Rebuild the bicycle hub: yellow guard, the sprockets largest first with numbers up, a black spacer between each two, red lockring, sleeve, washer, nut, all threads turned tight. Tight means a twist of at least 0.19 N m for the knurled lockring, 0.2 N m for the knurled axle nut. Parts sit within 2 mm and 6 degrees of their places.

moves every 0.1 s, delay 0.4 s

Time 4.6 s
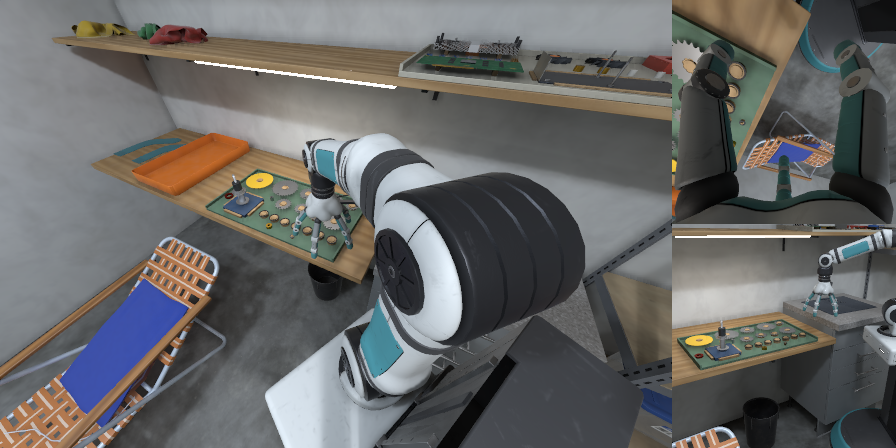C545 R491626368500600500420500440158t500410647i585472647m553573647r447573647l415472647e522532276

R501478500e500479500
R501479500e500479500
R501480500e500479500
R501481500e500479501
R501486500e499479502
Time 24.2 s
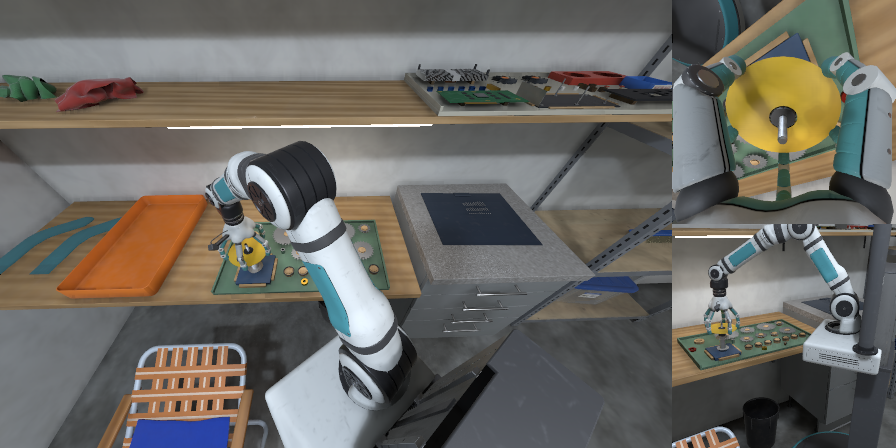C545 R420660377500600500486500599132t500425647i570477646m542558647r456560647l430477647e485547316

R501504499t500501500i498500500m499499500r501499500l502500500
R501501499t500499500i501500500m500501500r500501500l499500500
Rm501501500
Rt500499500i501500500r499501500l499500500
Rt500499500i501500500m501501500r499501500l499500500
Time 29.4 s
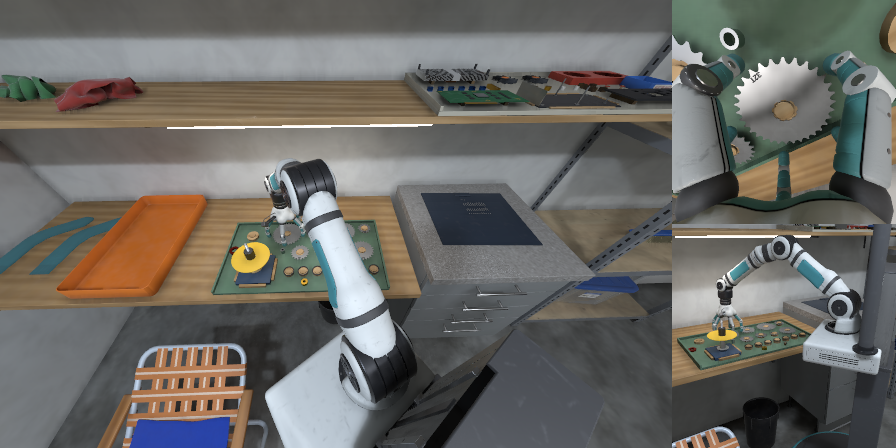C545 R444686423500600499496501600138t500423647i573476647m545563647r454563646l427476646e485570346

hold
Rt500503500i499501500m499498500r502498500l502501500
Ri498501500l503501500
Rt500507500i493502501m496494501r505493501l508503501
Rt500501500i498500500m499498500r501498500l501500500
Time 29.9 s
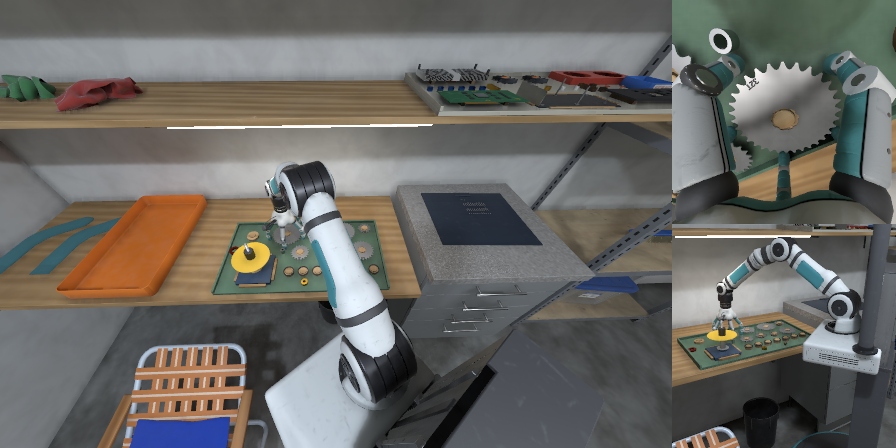C545 R444688423500600500496500600138t500424647i573476647m545562647r455562646l427476646e485571347

Rt500501501i497501501m498497501r503496501l504501501
Rt500503501i493502501m495493501r505493501l508502501
Rt500506501i491503501m494492501r506491501l510503501
R500497499t500506500i492503500m494492500r506491500l509503500
R500496499t500506500
R501493499r506493500
R501491500i492502500
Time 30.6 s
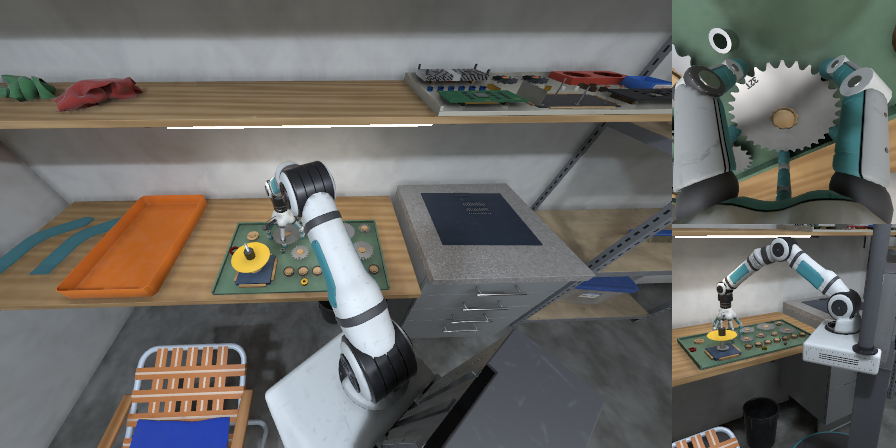C545 R444688423500600500496500600127t500428647i567478648m542557647r458557647l434478647e485571347

R501488500m494493501r506494501
R501485500
R501485499
R501488499
hold
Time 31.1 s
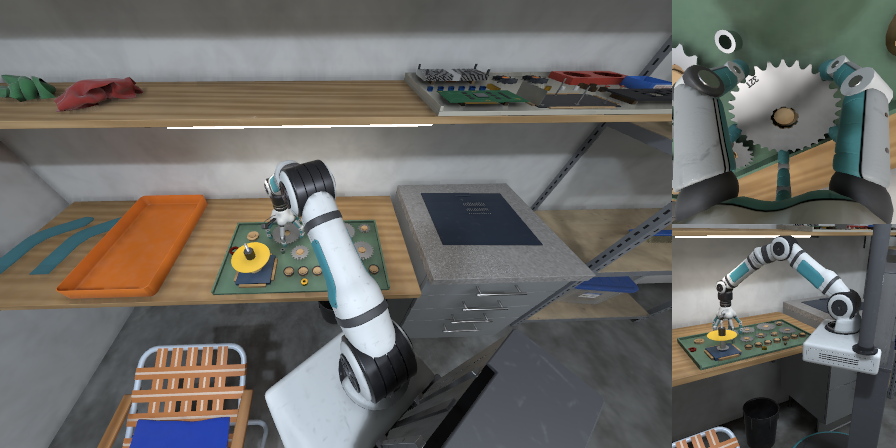C545 R444685423500600500496500600125t500429647i567478647m542557647r459556647l435478647e485569346

hold
hold
R500492499
R499484496
R495473488
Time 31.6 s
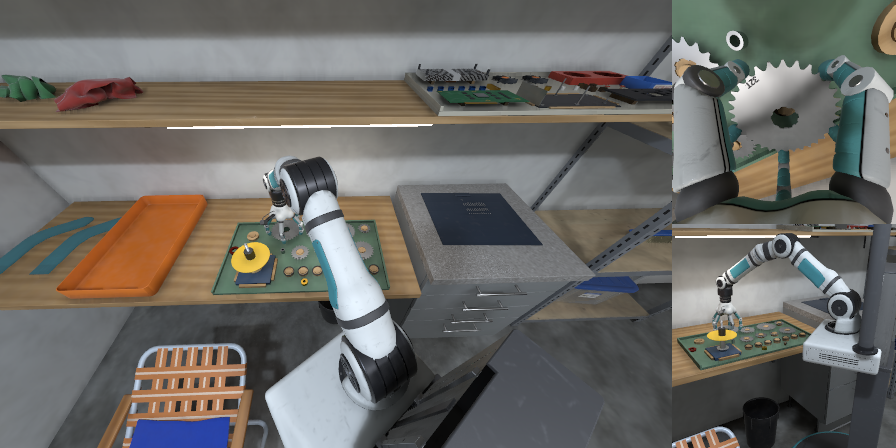C545 R444681423500600500496500600125t500429647i567478647m542557647r459557647l435478647e486567344

R491465479
R487459472
R485459468
R484460465
R483461464
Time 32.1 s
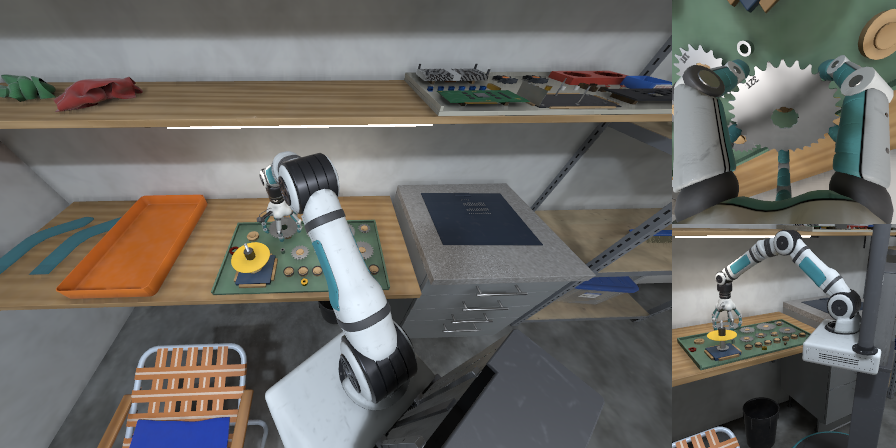C545 R441671418500600500496500600125t500429647i567478647m542557647r459556647l435478647e487561339

R482465461m493493501r507494501l507504501
R480471458
R479479455
R479487455
R482500461499499500500
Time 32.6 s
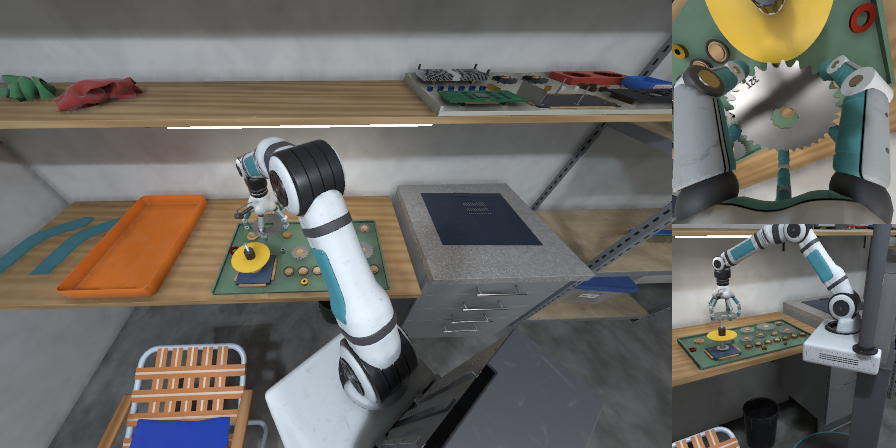C545 R433652402500600501496499600125t500429647i567478647m542557647r459557647l435478647e489551327

R486512469
R492523482i492502501r506493500l508502500
R497527492
R501522498
R502513499
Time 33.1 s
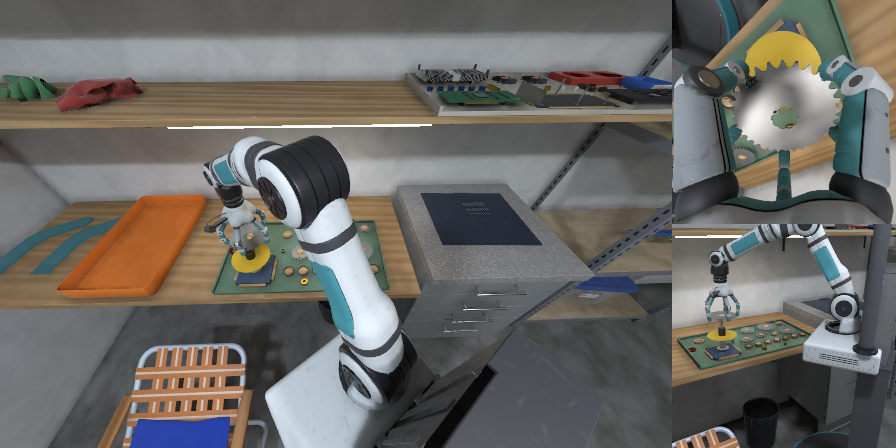C545 R422646380500600500495500600126t500429647i567478647m542557647r459557647l435479647e489544314

R502504500
R501500500
R501499500
hold
hold
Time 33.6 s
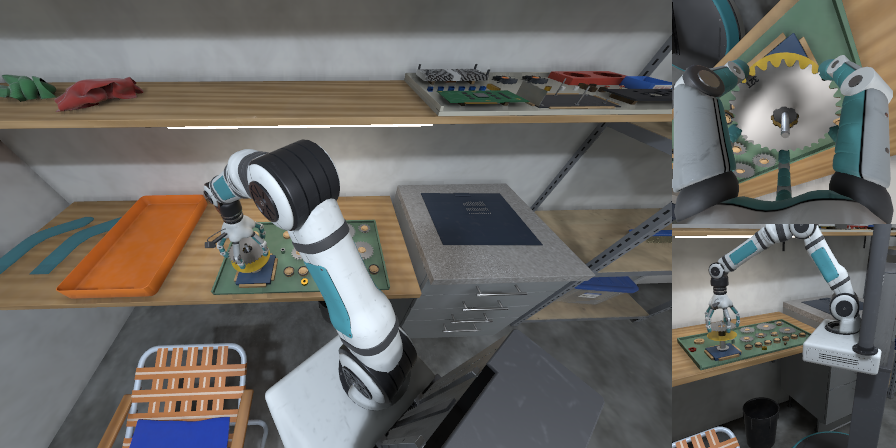C545 R421657376500600500495500600125t500429647i567478647m542557647r459557647l435479647e486545315

R502500500
R502501500
R502501500
R501501500
R501501500
hold
R502499500
R502500500
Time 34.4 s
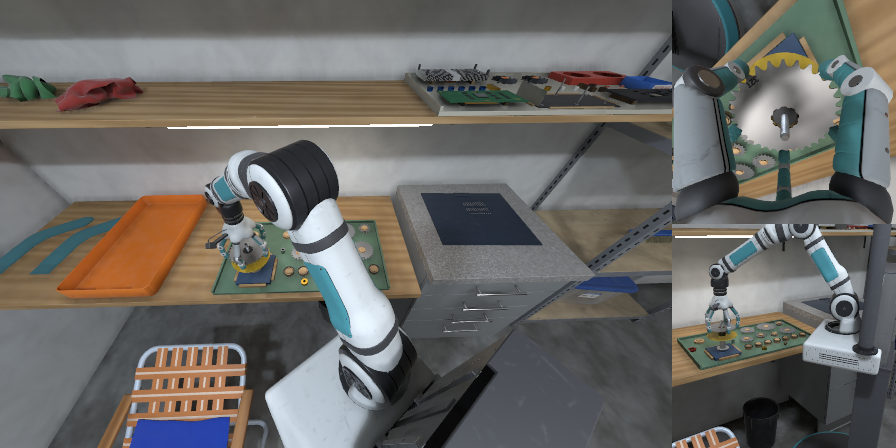C545 R421658376500600500495500600125t500429647i567478647m542557647r459557647l435479647e485546315

hold
R501500499
R501502499
R501506500
R501510500
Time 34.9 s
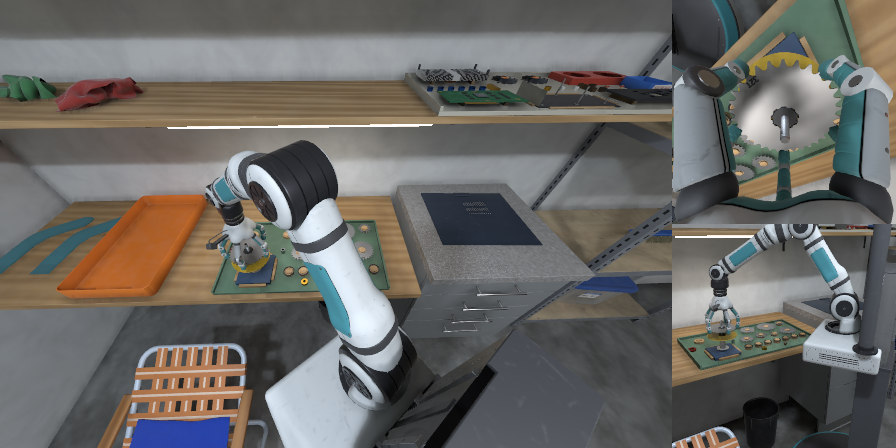C545 R421659376500600500495500600125t500429647i567478647m542557647r459557647l435479647e485546315

R502512500
R502509499
R501506500t500504500i493502500m494495500r505495500l505503500
R501503500t500501500i498501500m498498500r502498500l502501500
Rt500499500i501500500m501500500r500501500l499500500
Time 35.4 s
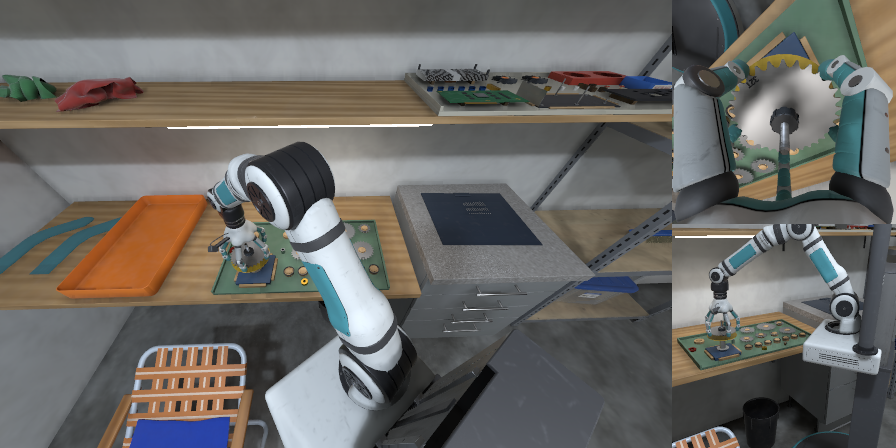C545 R421663376500600500495500600125t500429647i567478647m542557647r459557647l435479647e484547316

Rm501501500
Rt500499500i501499500r499501500
Rt500499500m500501500l499499500
Rt500496500i505498500m502504500r497504500l494498500
Rt500494500i507498500m504506500r496506500l492497500
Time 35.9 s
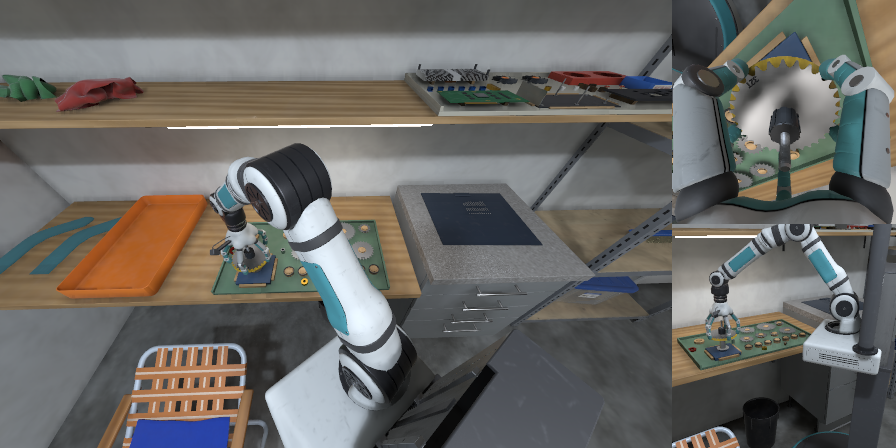C545 R421666376500600500495500600128t500428647i568478647m543558647r458558647l434478647e483548317

Rm503505500r496505500
Ri503499500m501502500
hold
hold
hold
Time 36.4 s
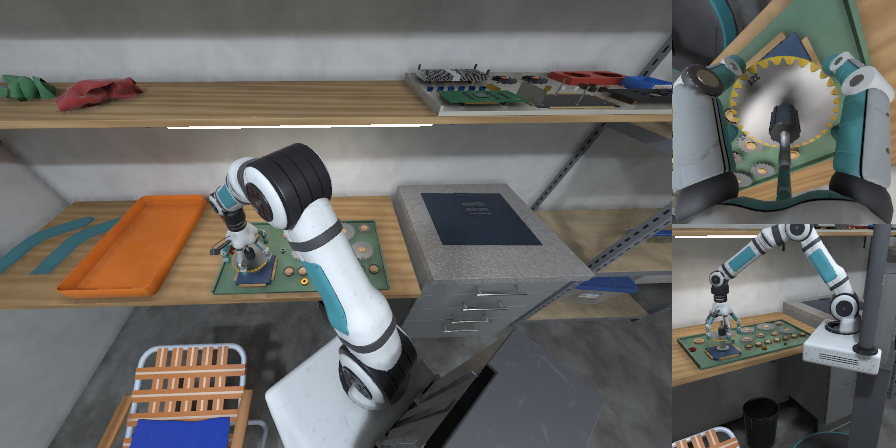C545 R421666376500600500495500600138t500423647i573476647m546562647r455562647l428476647e483548317

hold
Ri500500499l499500499
Rt500498500i506498498m501502500r499502500l493498498
Rt500494500i515495496m503505500r497505500l485495496
Rt500491500i528491489m505507500r495507500l471491489
Rt500491500i528491487m505507500r495507500l472491487
Ri520494488l479493488
Ri510497493r498502500l490497493
Ri506498496l495499496
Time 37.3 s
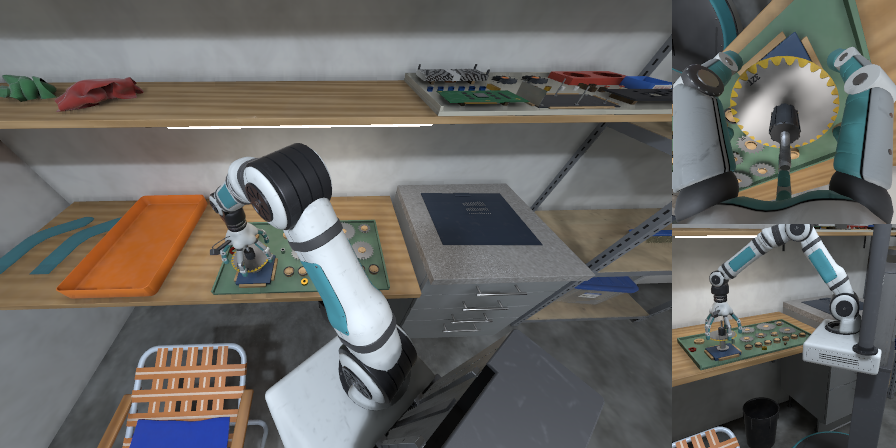C545 R421666376500600500495500600146t500419647i581474646m547565647r453566647l420474646e483548317

Ri503499498l496499497
Rt500502500i503499498m499499500r501498500
R501496500t500505500m497496500r503496500
R502492500t500508500m495493500r505493500
R502484500t500510500m494492500r506492500
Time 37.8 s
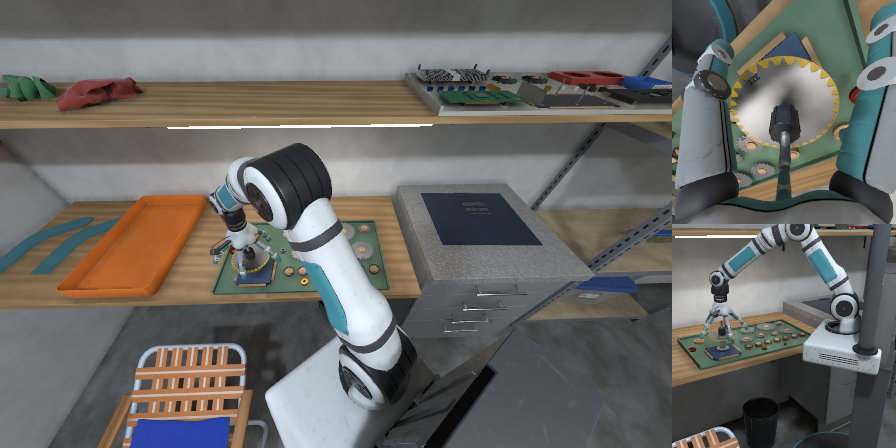C545 R421666376500600500495500600158t500410647i611464631m553573647r447573647l390464631e483548317

R503478499t500510499m494492499r506492499
R508474500t500508499m494492499r506492499
R514473500t500506500m494492500r506491500
R523479500t500505500m494491500r506491500
R530488500t500506500m494491500r507491500
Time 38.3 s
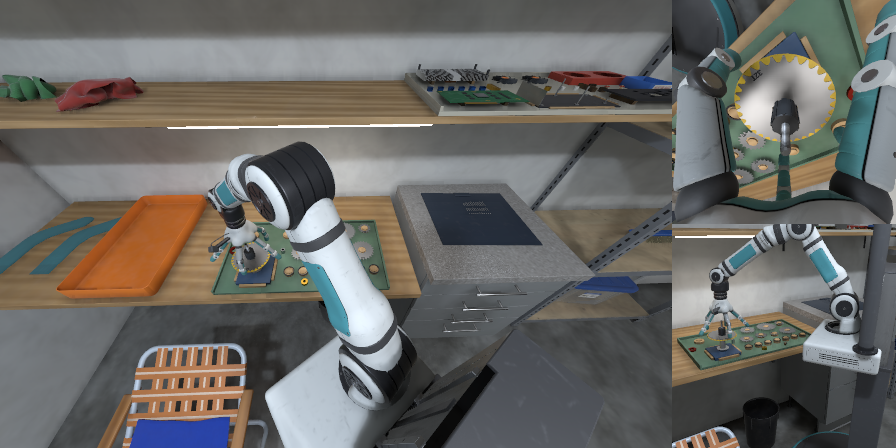C545 R421661376500600500495500600143t500420647i613463629m546564647r453564647l388464629e484547316

R536498500t500507500m493491500r507491500
R538504500t500508500m493491500r507491500
R539507499t500508500m493491500r507490500
R539507499t500508500m493490500r507490500
R540508500t500508500m493490500r507490500
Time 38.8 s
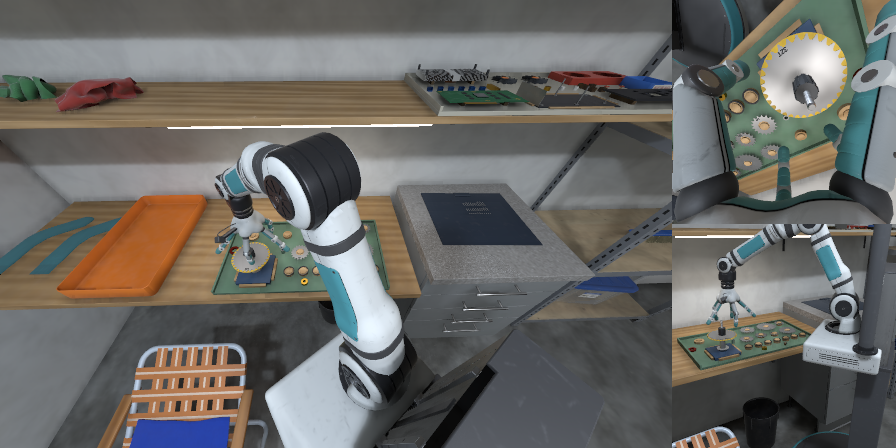C545 R433652376500600500495500600112t500432647i613463629m536550647r464550646l388464629e494541310

R540508500t500508500m493490500r507491500
R539508500t500509500m493490500r507490500
R539508500t500510500m493490500r507491500
R539507499t500511500m497496500r503496500
R539507499t500511500m497496500r503496500
